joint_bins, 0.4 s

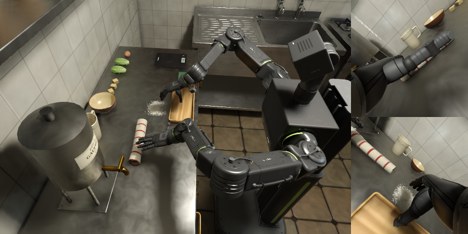R joints 118 51 -119 115 -120 57 -107, 558 -190 1003, 11 1 -99, 99 4 11, 81, tips 13 -11 103, 18 89 104, 3 90 105, -11 90 102, -24 88 86. L joints 108 30 -118 107 44 -63 98, 592 82 959, 23 0 -97, -97 -3 -23, 81, tips 104 -10 31, 23 -121 81, 4 -129 85, -14 -120 85, -33 -101 74. Torso joints 683. Base. Camera 465 654 1759, 6 -69 -72, -100 -10 1

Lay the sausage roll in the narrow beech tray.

114 80 138 89 130 128 141 255 128 128 128 128 128 128 128 128 128 128 128 128 128 128 128 153 191 113 180 122 129 111 255 128 128 128 128 128 128 128 128 128 128 128 128 128 128 128 128 128 128 128
